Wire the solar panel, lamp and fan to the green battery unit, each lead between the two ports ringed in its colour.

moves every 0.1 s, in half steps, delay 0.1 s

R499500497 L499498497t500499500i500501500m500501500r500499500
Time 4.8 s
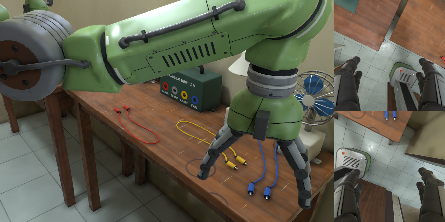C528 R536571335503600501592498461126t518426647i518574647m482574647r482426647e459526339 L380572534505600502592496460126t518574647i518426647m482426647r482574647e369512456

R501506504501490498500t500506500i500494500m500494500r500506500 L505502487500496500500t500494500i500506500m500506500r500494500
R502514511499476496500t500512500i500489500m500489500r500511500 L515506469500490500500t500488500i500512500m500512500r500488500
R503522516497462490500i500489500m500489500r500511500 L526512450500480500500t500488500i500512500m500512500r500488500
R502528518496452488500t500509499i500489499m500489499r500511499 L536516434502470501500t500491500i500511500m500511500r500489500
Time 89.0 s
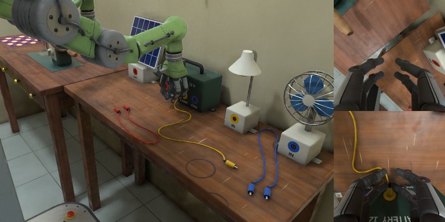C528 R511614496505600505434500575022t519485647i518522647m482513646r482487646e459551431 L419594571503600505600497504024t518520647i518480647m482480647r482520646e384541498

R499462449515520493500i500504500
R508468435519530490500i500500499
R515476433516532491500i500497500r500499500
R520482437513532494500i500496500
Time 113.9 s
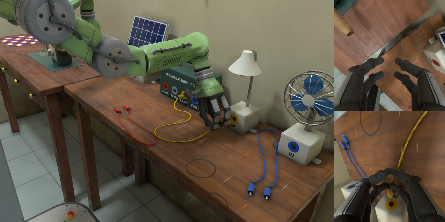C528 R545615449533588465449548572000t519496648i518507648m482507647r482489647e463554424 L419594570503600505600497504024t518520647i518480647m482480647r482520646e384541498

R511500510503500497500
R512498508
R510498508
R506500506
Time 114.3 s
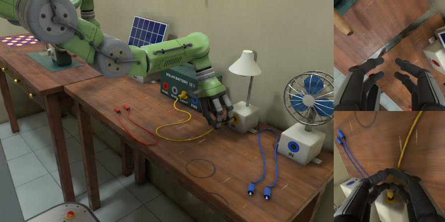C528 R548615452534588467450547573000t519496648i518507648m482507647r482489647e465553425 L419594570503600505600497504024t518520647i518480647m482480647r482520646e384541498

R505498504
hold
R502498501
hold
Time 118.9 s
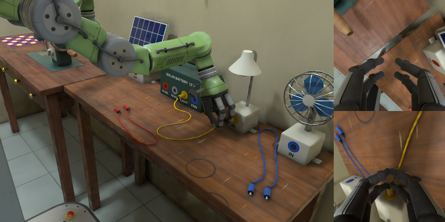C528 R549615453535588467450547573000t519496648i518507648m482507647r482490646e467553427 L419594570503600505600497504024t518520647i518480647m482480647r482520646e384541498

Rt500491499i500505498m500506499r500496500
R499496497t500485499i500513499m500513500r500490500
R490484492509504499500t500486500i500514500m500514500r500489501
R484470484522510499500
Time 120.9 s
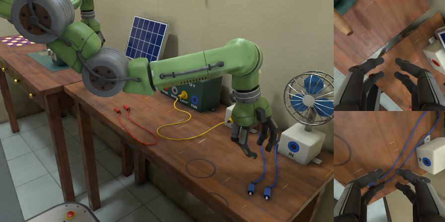C528 R564608402527596499594474520026t519479647i518521647m482521647r482479647e471556405 L419594570503600505600497504024t518520647i518480647m482480647r482520646e384541498

R524522449515568524500
R520524461515562529500
R513522475514548526500
R507516487509532522500
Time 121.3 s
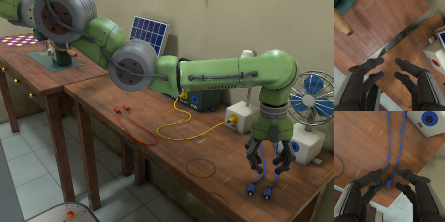C528 R568613394509600501597491477026t519479647i518521647m482521647r482479647e484551402 L419594570503600505600497504024t518520647i518480647m482480647r482520646e384541498

R499508496504516512500
hold
hold
hold
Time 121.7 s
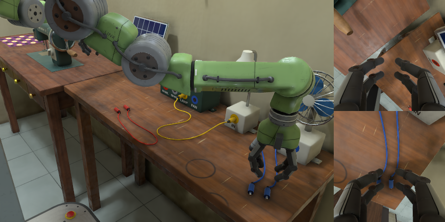C528 R568615393502600504594500467026t519479647i518521647m482521647r482479647e491547400 L419594570503600505600497504024t518520647i518480647m482480647r482520646e384541498

hold
R500498500
R503506497504502499500t500502500i500498499m500498500r500501500
R506522494514508496500t500504499i500493498m500494499r500506499
R506532494515508495500t500502500i500497500m500498500r500502500
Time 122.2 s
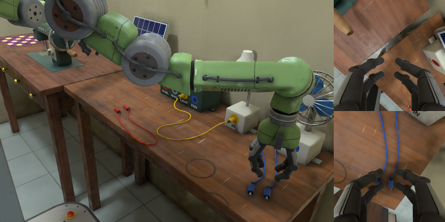C528 R569616392502600506594500465024t519480647i518520647m482521647r482479646e492546398 L419594570503600505600497504024t518520647i518480647m482480647r482520646e384541498

R501534496508504496500t500501500i500498500m500498500r500502500
R498528499t500505499i500494498m500494498r500506498
R497520501t500501500i500499500m500499500r500501500
R497510501t500504499i500494498m500494498r500506498
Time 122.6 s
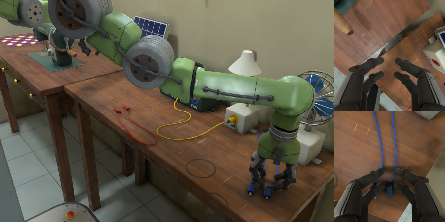C528 R570623392504599511593500463018t519482646i518516646m482517646r482483646e493547397 L419594570503600506600497504024t518520647i518480647m482480647r482520646e384541498

R497502501t500498501i500503501m500502501r500498501
Rt500499501i500503501m500503502
Rm500504502r500496502
Rm500505502r500496502
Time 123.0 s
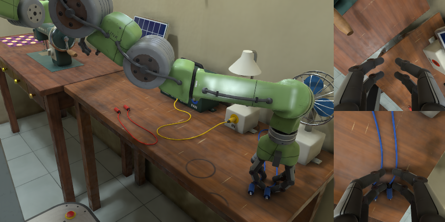C528 R570624392504599511593500462015t519484646i518515646m482514645r482486645e493547397 L419594570503600505600497504024t518520647i518480647m482480647r482520646e384541498

R498502499t500502500i500499501m500502502r500498502
Rt500506500i500496500m500498501r500502501
Ri500495500m500497501r500503501
Rt500505500i500494500m500496501r500504501
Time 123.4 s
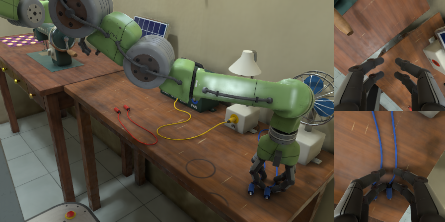C528 R570624392505599511593500462015t519485647i518516647m482514646r482485646e493547397 L419594570503600505600497504024t518520647i518480647m482480647r482520646e384541498

Rt500506500i500495500m500495500r500505500
Rt500505500i500495500m500495500r500505500
Rt500505500i500495500m500494500r500506500
Rt500504500i500495500m500495500r500505500
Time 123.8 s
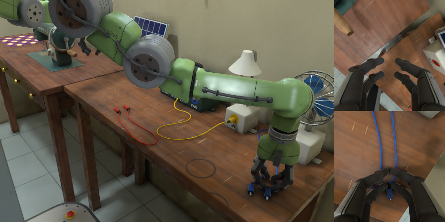C528 R570624392505599511593500462001t519493647i518510647m482510647r482489647e493547397 L419594570503600505600497504024t518520647i518480647m482480647r482520646e384541498

Rt500506500i500494500m500499500r500500499
Ri500493499r500500499
Ri500492499
Rt500506497i500491496m500492498r500508498
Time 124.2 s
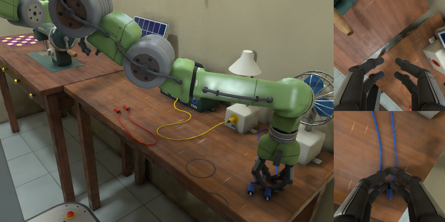C528 R571624392505599511593500462000t519495648i518508648m482509647r482489647e493547397 L419594570503600505600497504024t518520647i518480647m482480647r482520646e384541498

Rt500510495i500486493m500487496r500514496
Rt500513493i500483490m500483493r500517493
Ri500483491r500516493
hold
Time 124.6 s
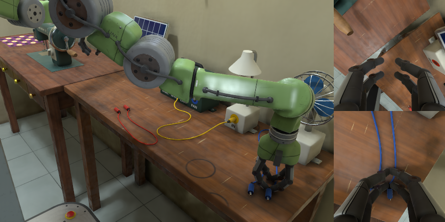C528 R571624392505599511593499463000t519496648i518507648m482509647r482491647e493547397 L419594570503600505600497504024t518520647i518480647m482480647r482520646e384541498

Rt500511494
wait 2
R493500502
R493494502
R496486501
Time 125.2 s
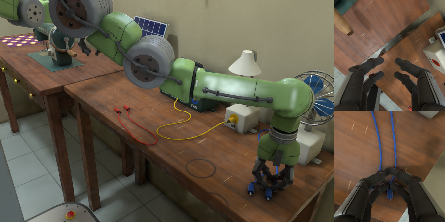C528 R570624392505599511593500463000t519496647i518507648m482508647r482491647e492547398 L419594570503600505600497504024t518520647i518480647m482480647r482520646e384541498

R498476499500498500500
R499470502494484500500
R501466504488468498500
R499468510485448499500
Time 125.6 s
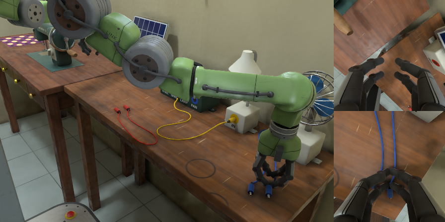C528 R570619392504599509595499467000t519496647i518507648m482508647r482491647e492547398 L419594570503600505600497504024t518520647i518480647m482480647r482520646e384541498

R500472513485430499500
R504478514489422500500
R504484514493420502500
R504488514495422502500
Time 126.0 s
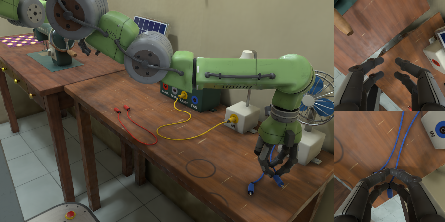C528 R571613395502600501597498523000t519496647i518507648m482508647r482491647e493544402 L419594570503600505600497504024t518520647i518480647m482480647r482520646e384541498

R504490514497422501500
R503492516499420502500
R505494517499420502500
R505496517498422499500
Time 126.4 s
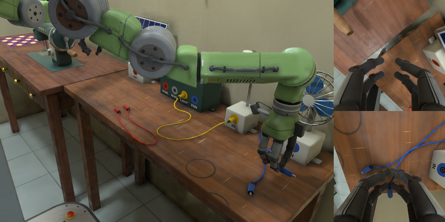C528 R572612398501600500572500569000t519496647i518507648m482508647r482491647e495543403 L419594570503600505600497504024t518520647i518480647m482480647r482520646e384541498

R504498518496420499500
R504500518494420500500
R505500517490422499500
R507502517484424498500
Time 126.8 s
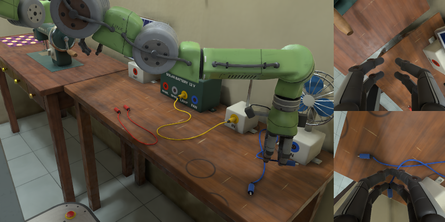C528 R574612402502600497512503599000t519496647i518507648m482508647r482491647e496541406 L419594570503600505600497504024t518520647i518480647m482480647r482520646e384541498

R508504520475426498500
R507504522468428499500
R505508521462434499500
R507506517465450498500
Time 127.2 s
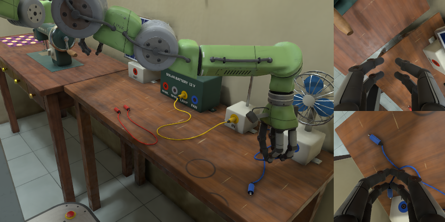C528 R576613405507598482463519591000t519496647i518507648m482508647r482491647e495541410 L419594570503600505600497504024t518520647i518480647m482480647r482520646e384541498

R504506512471468498500
R502502505484484498500
Re509478505
Re509476503
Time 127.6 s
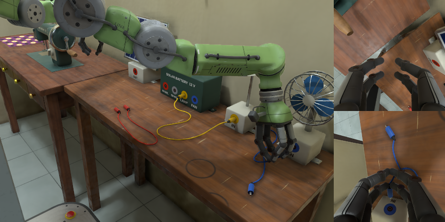C528 R578614408515592465441537571000t519496647i518507648m482508647r482491647e494542416 L419594570503600505600497504024t518520647i518480647m482480647r482520646e384541498

hold
Re508484503
hold
R496498501
hold
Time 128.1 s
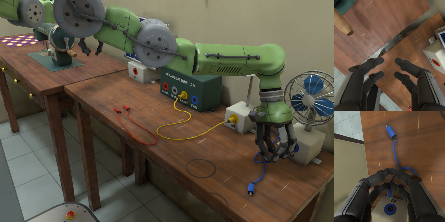C528 R578614408515592465441537572000t519496647i518507648m482508647r482491647e493542416 L419594570503600505600497504024t518520647i518480647m482480647r482520646e384541498

hold
R498496499
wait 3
R503498503505498493500
R506500506511498487500
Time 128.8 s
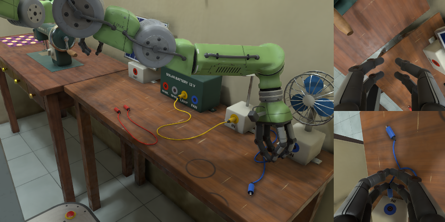C528 R578614408516592465441537572000t519496647i518507648m482508647r482491647e492543416 L419594570503600505600497504024t518520647i518480647m482480647r482520646e384541498

R506500506512498483500
R509500505512496483500
R510500508508496490500
R511498510
